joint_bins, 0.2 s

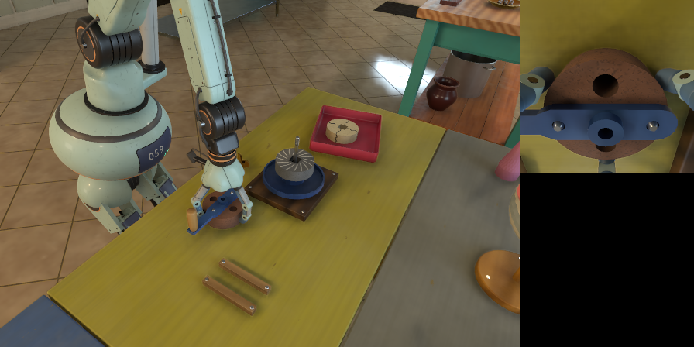R joints 18 30 124 8 19 -78, 355 -128 21, 0 0 -100, 62 79 0, 97, tips 0 -60 147, 49 27 147, -46 26 147. Torso joints 269. Base. Camera 679 -655 638, -31 70 -64, 90 43 3

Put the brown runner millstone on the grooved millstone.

128 128 128 128 128 128 136 128 151 125 102 113 120 150 115 120 128 128 128 128
